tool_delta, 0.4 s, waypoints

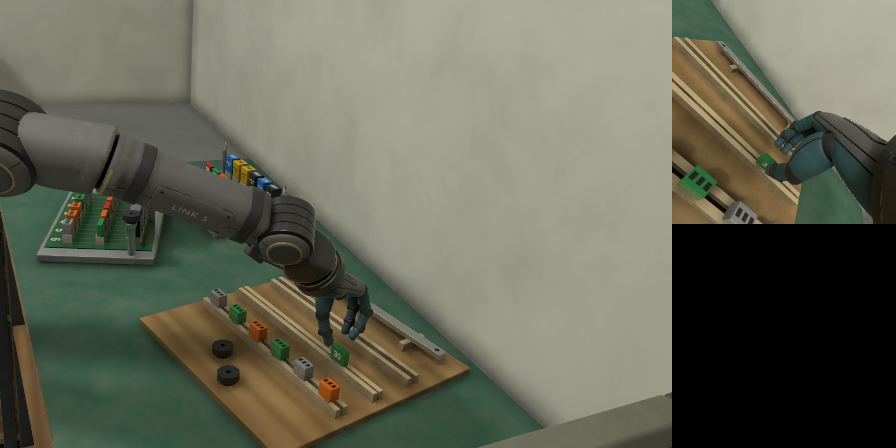R 61 523 849, 4 100 4, 77 -5 64, 23, tips 12 22 105, 20 57 105, 5 57 106. Base. Camera 590, 4 39 92, 99 -11 0

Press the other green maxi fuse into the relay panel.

R503501499500499501501t500500499i499500500m500500499 B500492500
